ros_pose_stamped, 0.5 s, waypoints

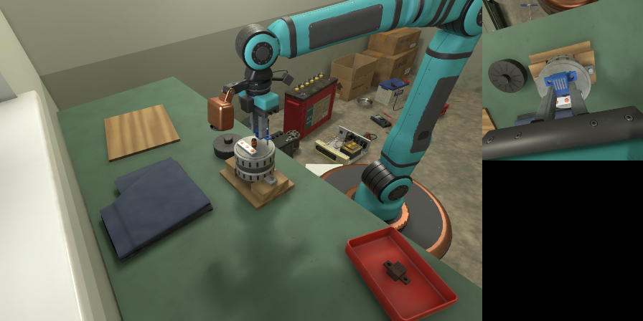R 443 -341 985, 0 0 -100, 34 94 0, 23. Base. Camera 959 -13 1391, -61 -47 -64, -57 82 -7
pose: {position: {x: 0.4425, y: -0.3406, z: 0.9850}, orientation: {x: -0.173, y: -0.985, z: 0.000, w: 0.001}}
gripper: {position: 0.0229}
base: {forward: 0.0000, left: 0.0000, turn_left: 0.000}

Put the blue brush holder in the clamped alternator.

pose: {position: {x: 0.4430, y: -0.3407, z: 0.9729}, orientation: {x: -0.173, y: -0.985, z: 0.000, w: 0.001}}
gripper: {position: 0.0000}
base: {forward: 0.0000, left: -0.0001, turn_left: 0.000}
